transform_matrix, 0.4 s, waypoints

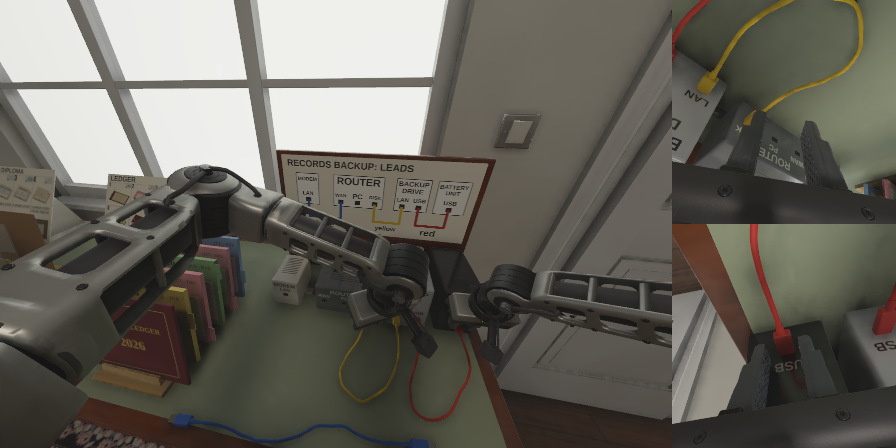R 537 -134 60, 36 7 -93, -20 98 0, 28. L 429 65 117, 27 22 -94, -63 78 0, 34. Base. Camera 126 30 521, 82 29 -50, 33 -94 0
right matrix: -0.911 -0.197 0.363 0.537 -0.182 0.980 0.074 -0.134 -0.371 0.001 -0.929 0.060; gripper: 0.028
left matrix: -0.728 -0.632 0.267 0.429 -0.593 0.775 0.218 0.065 -0.345 0.000 -0.938 0.117; gripper: 0.034
base: 0.000 0.000 0.000

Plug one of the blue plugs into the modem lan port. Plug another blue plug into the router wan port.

right matrix: -0.931 -0.035 0.363 0.504 -0.032 0.999 0.014 -0.139 -0.363 0.001 -0.932 0.089
left matrix: -0.504 -0.847 0.170 0.379 -0.805 0.532 0.262 0.141 -0.312 -0.005 -0.950 0.096
